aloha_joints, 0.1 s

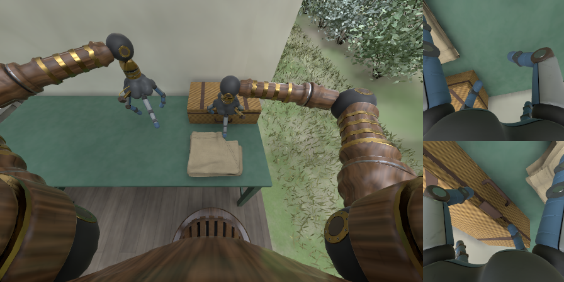R joints 36 82 -95 113 55 -84 -10, 715 -71 943, 42 -1 -91, 1 100 0, 119, tips 0 -70 179, 145 0 159, 0 69 179, -141 0 162. L joints 60 92 -88 110 93 -91 -12, 646 317 1035, 0 -1 -100, -47 88 -1, 90, tips 0 55 179, 146 0 158, 0 -55 179, -146 0 157. Torso joints 312. Base. Head 0 56. Camera 109 2 1544, 55 0 -83, 1 -100 0
[1.043, 1.609, -1.529, 1.913, 1.616, -1.588, -0.213, 0.46, 0.000, 0.055, 0.179, 0.146, 0.000, 0.158, 0.000, -0.055, 0.179, -0.146, 0.000, 0.157, 0.622, 1.427, -1.666, 1.970, 0.968, -1.460, -0.172, 0.61, 0.000, -0.070, 0.179, 0.145, 0.000, 0.159, 0.000, 0.069, 0.179, -0.141, 0.000, 0.162, 0.312, 0.000, 0.000, 0.000, 0.005, 0.979]

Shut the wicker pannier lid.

[1.043, 1.609, -1.529, 1.914, 1.615, -1.587, -0.213, 0.46, 0.000, 0.055, 0.179, 0.146, 0.000, 0.158, 0.000, -0.054, 0.179, -0.146, 0.000, 0.157, 0.629, 1.451, -1.629, 2.012, 1.004, -1.499, -0.159, 0.61, 0.000, -0.070, 0.179, 0.146, 0.000, 0.158, 0.000, 0.069, 0.179, -0.146, 0.000, 0.157, 0.312, 0.000, 0.000, 0.000, 0.005, 0.979]
